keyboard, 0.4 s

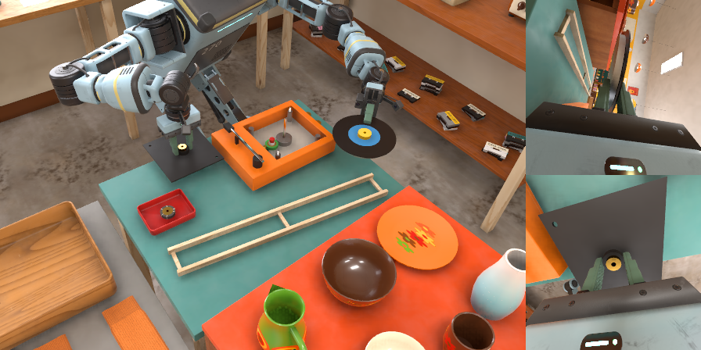R -208 973 1042, 0 100 -1, -82 0 -57, 35. L 320 898 1079, -27 1 -96, 1 -100 -1, 13. Camera 1030, 2 72 69, 100 -3 0

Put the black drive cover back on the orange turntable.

R> r38 x35 L> x13
